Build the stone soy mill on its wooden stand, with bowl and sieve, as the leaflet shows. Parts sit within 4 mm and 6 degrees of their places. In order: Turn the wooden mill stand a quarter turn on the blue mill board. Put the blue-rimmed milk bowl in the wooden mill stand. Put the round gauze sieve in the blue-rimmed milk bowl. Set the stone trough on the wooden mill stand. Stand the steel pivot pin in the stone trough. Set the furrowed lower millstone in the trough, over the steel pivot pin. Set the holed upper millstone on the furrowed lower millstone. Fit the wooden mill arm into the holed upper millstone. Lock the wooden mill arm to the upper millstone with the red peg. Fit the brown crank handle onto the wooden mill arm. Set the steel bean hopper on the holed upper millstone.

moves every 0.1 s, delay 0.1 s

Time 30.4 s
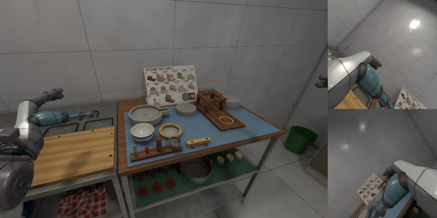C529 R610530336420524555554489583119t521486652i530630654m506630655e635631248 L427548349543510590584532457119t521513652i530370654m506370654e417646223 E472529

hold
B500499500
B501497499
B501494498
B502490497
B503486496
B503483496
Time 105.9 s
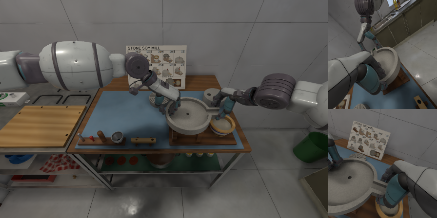C545 R562615360473596499499501600044t521526653i530590655m506591654e665547259 L504614358500600501400500500008t522460653i531432654m507431655e377540314 E500546

R501504499 L499502499
R501504499 L499502499
R501504499 L500501499
R501503499 L500502499
R501503499 L499502499
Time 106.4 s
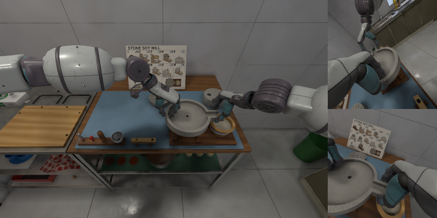C545 R562620359473596499499501600044t521526653i530590655m506591654e665549259 L504618358500600501400500500008t522460653i531432654m507431655e377542314 E500546

R501502499 L499500499
R501500499 L499497499
L500497499
L500497499
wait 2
R501501499t502518497i500487498m500494499 L499500499t501483494i498510496m500507497
Rt500502500i500499500m500499500 Lt500498500i500501500m500501500
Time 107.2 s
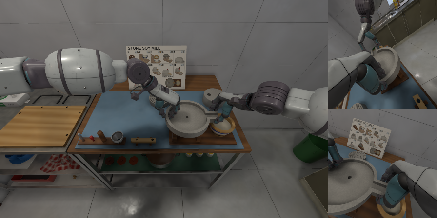C545 R562621360472596499499501600044t521526653i530590655m506591654e665550260 L504620358500600501400500499008t522460653i531432654m507431655e378543315 E500546

Rt500499500i500501500m500501500 Lt500501500i500499500m500499500
hold
Rt500500499i500501500m500501500 Lt500500499i500500499m500499499
Rt500499500m500501500 Lt500501500i500499500
R500500500t500496500i500504500m500505500 Lt500504500i501496500m500496500
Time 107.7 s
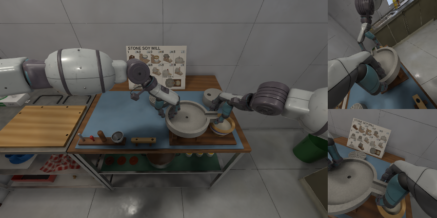C545 R562621360473596499499500600048t522523653i530592655m506592655e665550260 L504620358500600501400500500012t522462653i531430654m506429655e378543315 E500546

Rt499492500i500508500m500508500 Lt500507500i500488500m500489500
Rt500490500i500510500m500510500 Lt500509500i500483500m500487500
R500498500t500493500m500506500 L501498500t500506500
R500490500i500503500m500502500 L501490500t500502500i498491500
R500481500t500500501 L499480500t500499500i498498500m499498500
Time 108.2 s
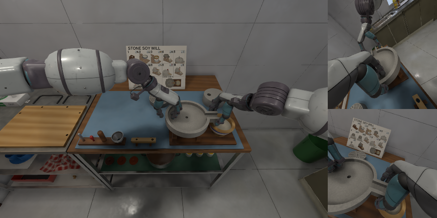C545 R562621360473596499500501600068t521514653i530602655m506602655e665550260 L504620358500600501400500500035t522471653i531415654m506416654e378543315 E500546

R501472500t500501500 L491472498i499502500e490485493
R504467499501498500500t500501500 L481471496501500499500e483485487
R515467499502493500500 L465482495e471493477
R527473499503488500500 L452498493501501499500e463504468
R537480500504485501500 L446506492501502498500e459508462
